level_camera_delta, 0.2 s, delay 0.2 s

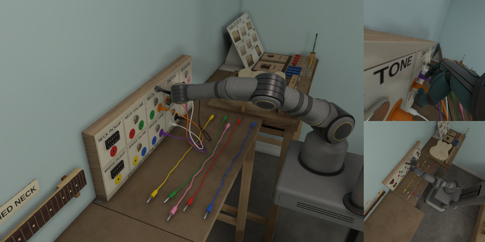R -54 620 1151, -41 80 44, 43 -26 86, 17, tips 12 18 90, 14 59 91, 5 36 57. Base. Camera 797, -1 53 84, 100 2 0

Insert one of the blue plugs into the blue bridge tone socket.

R514477481495481497499t501502501i500501500m500500505 B500500500
